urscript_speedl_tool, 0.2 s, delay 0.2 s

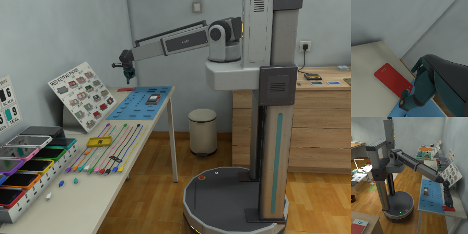R -363 573 1934, -1 100 0, -10 -1 99, 31, tips 15 13 109, 15 82 110, 6 37 87, -9 32 78, -18 32 70. Base. Camera 1405, -3 40 91, 100 7 0

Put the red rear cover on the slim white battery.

speedl(in_tool([-0.002, 0.000, 0.028, 0.00, -0.01, 0.04]), a=5)
rq_move(170)
set_thumb([0.000, 0.000, 0.000])
set_index([0.000, 0.000, 0.000])
set_middle([0.000, 0.000, 0.000])
set_ring([0.000, 0.000, 0.000])
set_little([0.000, 0.000, 0.000])
set_base([0.000, 0.000, 0.00])
